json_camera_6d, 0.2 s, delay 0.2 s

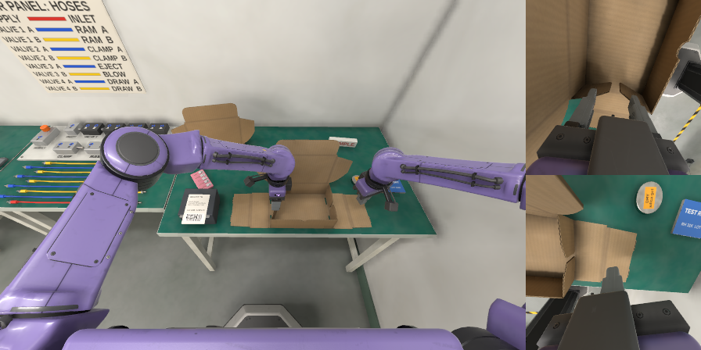R 344 85 709, 6 55 83, 94 -30 13, 0. L 44 85 724, 0 59 81, -1 81 -59, 60. Base. Head 0 52. Camera 699, 0 -62 -79
{"right": {"position": [0.344, 0.085, 0.709], "rotation": [-0.323, -0.781, 0.535, 0.945, -0.300, 0.132], "gripper": 0.000}, "left": {"position": [0.044, 0.085, 0.724], "rotation": [1.000, 0.007, -0.002, -0.007, 0.807, -0.591], "gripper": 0.060}, "base": [0.000, 0.000, 0.000], "head": [-0.001, 0.906]}

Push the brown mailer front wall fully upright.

{"right": {"position": [0.409, 0.119, 0.762], "rotation": [0.008, -0.784, 0.621, 1.000, 0.004, -0.008], "gripper": 0.000}, "left": {"position": [0.044, 0.089, 0.728], "rotation": [1.000, 0.007, -0.002, -0.007, 0.805, -0.594], "gripper": 0.060}, "base": [0.000, 0.000, 0.000], "head": [-0.002, 0.904]}
